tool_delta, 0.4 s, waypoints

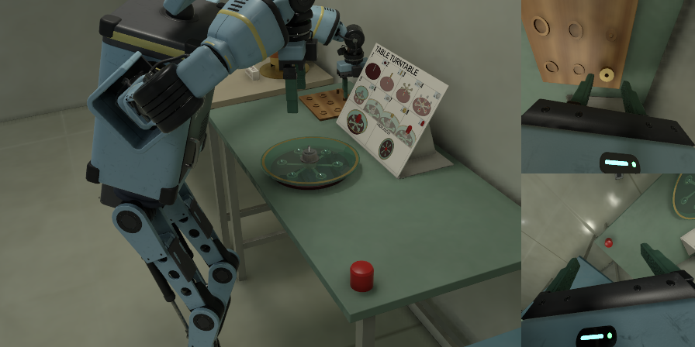R 38 513 1191, 0 100 0, 18 0 98, 110. L 270 912 2097, 0 100 -1, 98 0 17, 50. Base. Camera 976, -4 50 86, 100 7 0

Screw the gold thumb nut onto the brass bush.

R500500500 L499497540500500499500 B500500500
